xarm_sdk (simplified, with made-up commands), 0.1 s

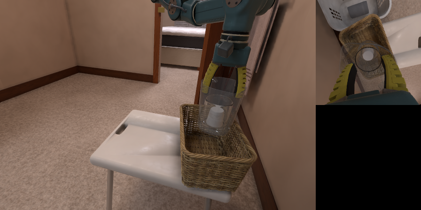R 337 276 690, 0 0 -100, -1 -100 0, 67. Base. Camera 805 215 871, -86 -23 -46, -28 96 4
arm.set_servo_cartesian([336.8, 275.7, 690.0, 179.9, 0.1, -0.4])
arm.set_gripper_position(623)
base.move(0.0, 0.0, 0.0)

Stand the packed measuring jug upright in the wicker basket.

arm.set_servo_cartesian([337.5, 276.3, 654.0, 180.0, 0.0, -0.4])
arm.set_gripper_position(643)
base.move(0.2, 0.0, 0.0)
